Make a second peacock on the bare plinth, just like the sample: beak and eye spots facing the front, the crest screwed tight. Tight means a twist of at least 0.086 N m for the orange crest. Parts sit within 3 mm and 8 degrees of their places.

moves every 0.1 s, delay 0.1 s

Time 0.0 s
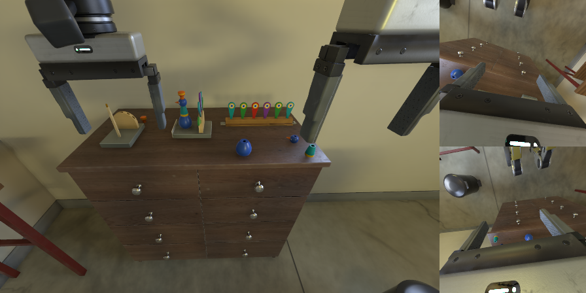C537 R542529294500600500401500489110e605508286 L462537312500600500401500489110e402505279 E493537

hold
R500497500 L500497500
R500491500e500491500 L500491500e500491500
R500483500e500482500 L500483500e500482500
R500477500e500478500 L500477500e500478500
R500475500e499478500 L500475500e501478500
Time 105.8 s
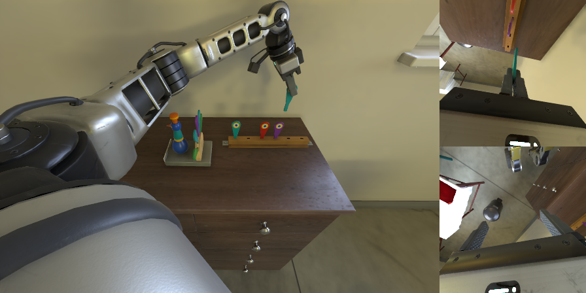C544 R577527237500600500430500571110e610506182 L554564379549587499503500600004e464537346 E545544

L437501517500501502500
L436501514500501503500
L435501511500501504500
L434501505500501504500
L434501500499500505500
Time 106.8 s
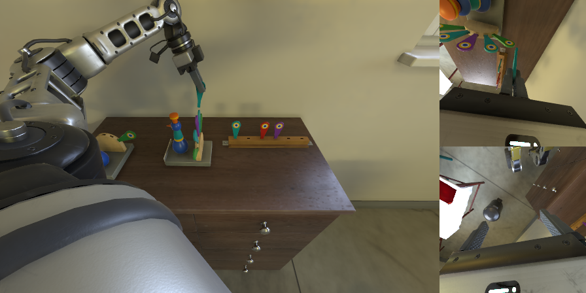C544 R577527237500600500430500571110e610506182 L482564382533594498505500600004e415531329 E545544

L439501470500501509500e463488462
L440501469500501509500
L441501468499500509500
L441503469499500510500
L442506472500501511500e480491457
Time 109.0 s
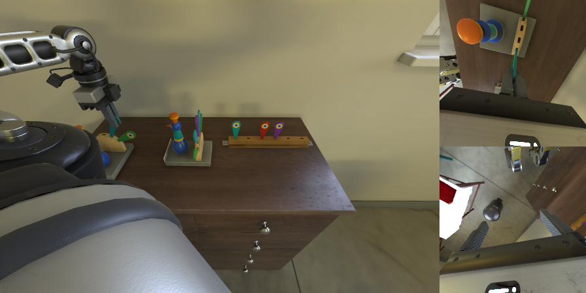C544 R577527237500600500430500571110e610505182 L423580358500600500508500600004e392521293 E545544

L497505500
L497505500
L497505501e499504499
L497505501
L498504500
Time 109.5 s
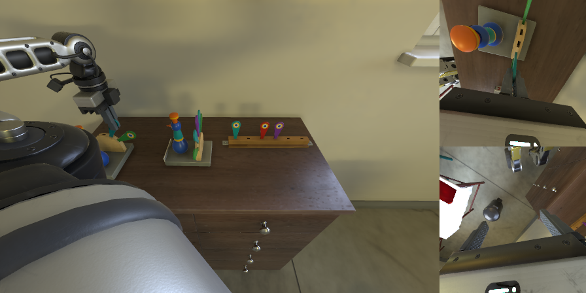C544 R577527237500600500430500571110e610505182 L421582358500600500508500600004e392522292 E545544

hold
hold
L499501500500499501514
hold
L500501500500500500500
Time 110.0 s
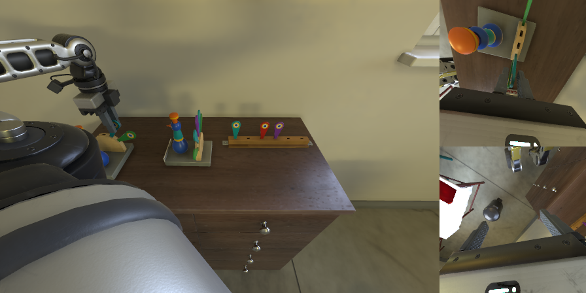C544 R577527237500600500430500571110e610505182 L421583358499600500507500600018e392521292 E545544

hold
hold
L500497500
L501487500
L500475500
L500465500
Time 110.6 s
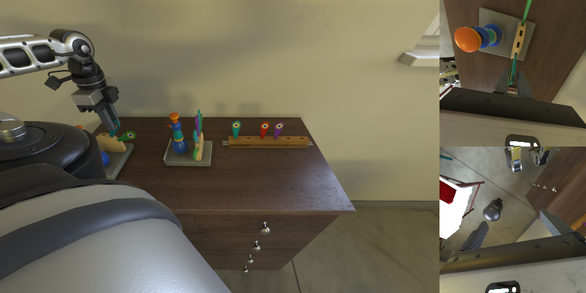C544 R577527237500600500430500571110e610505182 L421577358500600500507500600018e392521292 E545544

L502462500e501499503
L512470502
L524480504
L540489507500499500500
L553495509
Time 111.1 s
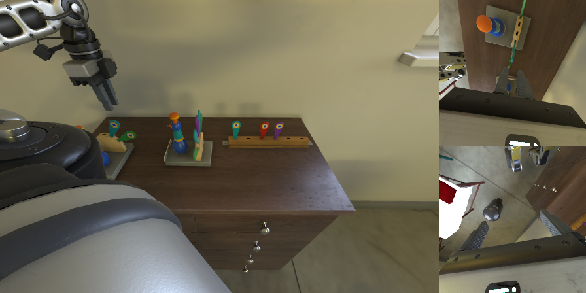C544 R577527237500600500430500571110e610505182 L431563360500600500506500600018e394520299 E545544

L559499509500499500500
L561500509
L561501509500499499500
L561502510
L560505510500499500500
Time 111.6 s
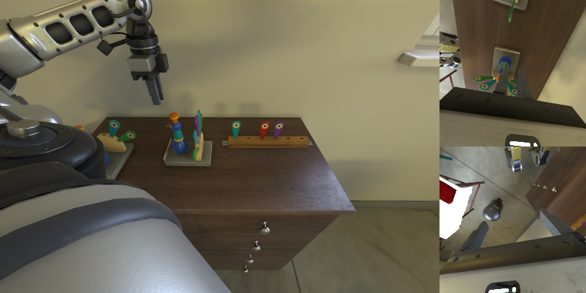C544 R577527237500600500430500571110e610505182 L465563364500600500505500600018e409527323 E545544

L560509509500499500500
L559513509e546520534
L558517509500499500500e547516528
L557521509
L555524509
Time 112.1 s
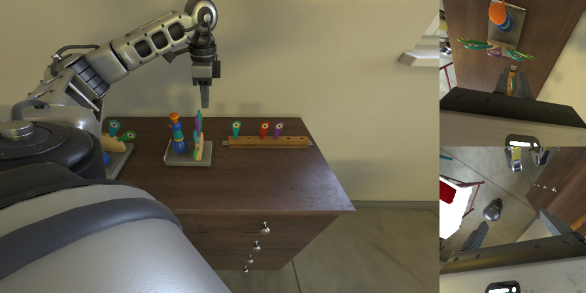C544 R577527237500600500430500571110e610505182 L498571369499600499503501600018e436538341 E545544

L549523508501499499500
L541521507
L526519505
L513516503
L504510501
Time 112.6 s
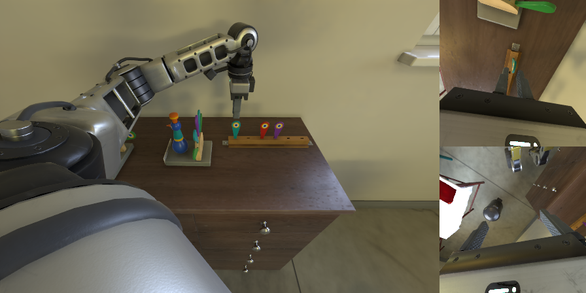C544 R577527237500600500430500571110e610505182 L516582371500600500502500600018e452544344 E545544

hold
hold
hold
L500509501
L500518501
L500522501
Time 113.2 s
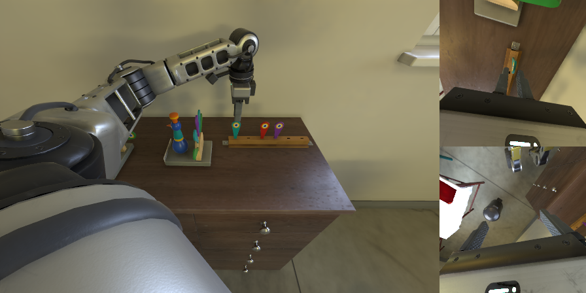C544 R577527237500600500430500571110e610505182 L517585372500600500502500600018e452545344 E545544

L500522501
L500518500
L500513500
L500507500
hold
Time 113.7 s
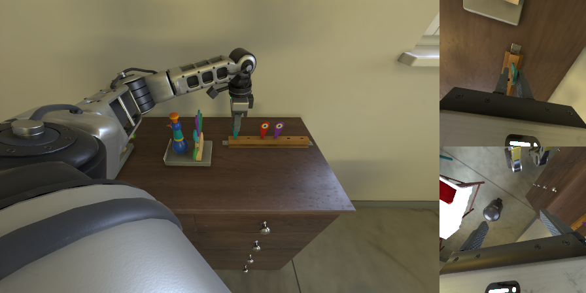C544 R577527237500600500430500571110e610505182 L517595372500600500502500600018e451548343 E545544

hold
L500499500500500500482
hold
L500500500
hold
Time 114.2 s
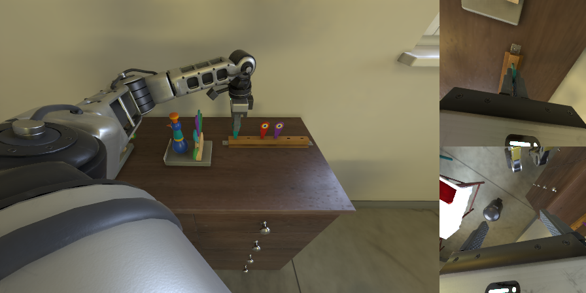C544 R577527237500600500430500571110e610505182 L517595372500600500502500600004e451548343 E545544

hold
hold
L500490500
L499478500
L492470499500500497500
L483467498500500495500
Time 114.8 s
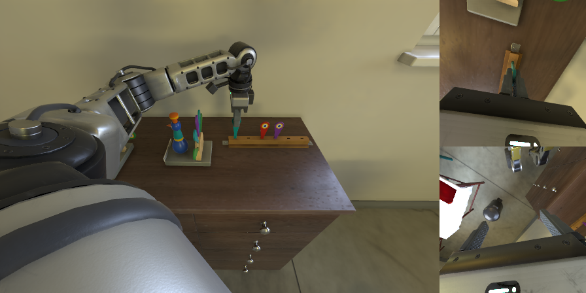C544 R577527237500600500430500571110e609505182 L515587372502600500502500600004e449546344 E545544

L473461497499500491500
L466456496499501489500
L463455496500501488500
L462455496499501488500
L460457495499501488500
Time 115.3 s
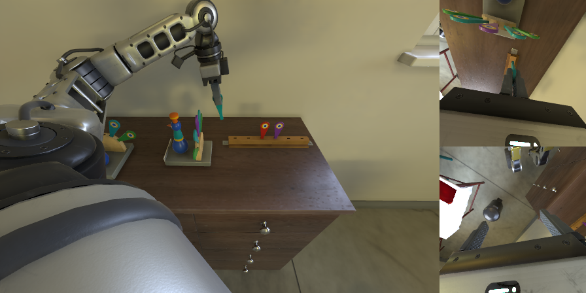C544 R577527237500600500430500571110e610505182 L497563370522598500503500600004e427536337 E545544

L457460495499500489500
L452467495499500490500
L447475494500501492500
L443485494500501494500e464481458
L441493494499501496500e471486460
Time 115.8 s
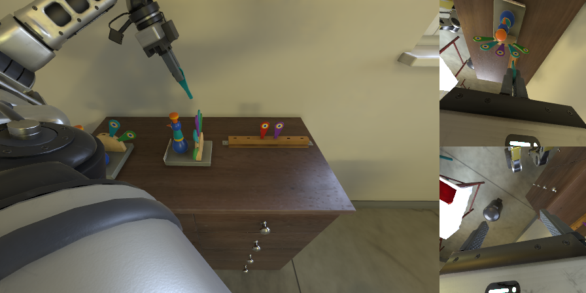C544 R577527237500600500430500571110e610505182 L469547367539592499504500600004e405525318 E545544

L440498494499501497500e477490463
L440500494500501498500e481492464
L440500494500500498500e486497471
L440500493500500498500
L440503494500501498500
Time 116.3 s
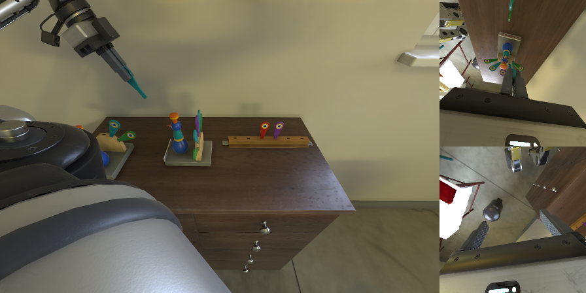C544 R577527237500600500430500571110e610506182 L436546364544590498505500600004e394521299 E545544

L440507494499501498500e496490483
L443516494499501498500
L447524494500501498500e498495491
L451533496e499499496
L456540496500501499500e499509502
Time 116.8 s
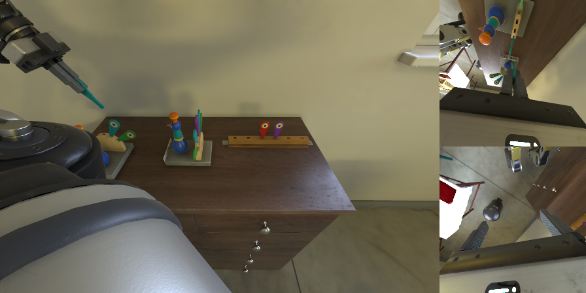C544 R577527237500600500430500571110e610505182 L405557361548587496507500600004e393519293 E545544

L465540496500501499500
L473536497
L487528499500500500500
L500520500
L503511500
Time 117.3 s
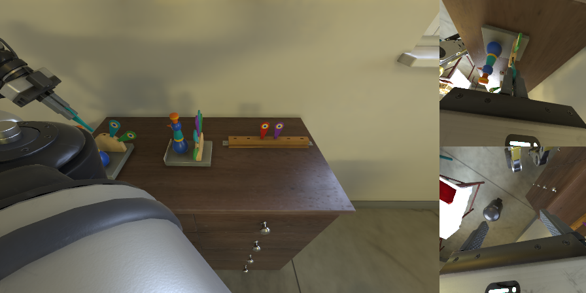C544 R577527237500600500430500571110e610506182 L393575360550586496507500600004e392525295 E545544

hold
L500500500
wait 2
L501501500
L502503500
L503504500
L503505500
